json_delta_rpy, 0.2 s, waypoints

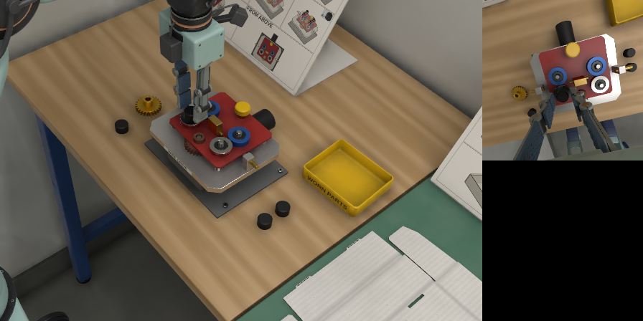R 491 131 126, 1 0 -100, 12 -99 0, 34. Base. Camera 56 -583 939, 40 52 -75, 83 -56 6

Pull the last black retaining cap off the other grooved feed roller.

{"arm": {"position": {"x": -0.2, "y": 0.6, "z": -6.9}, "rotation": {"roll": 0.3, "pitch": 0.4, "yaw": 0.0}, "grip": 0.10}, "base": {"forward": 0.4, "left": 0.2, "turn_left": 0.0}}
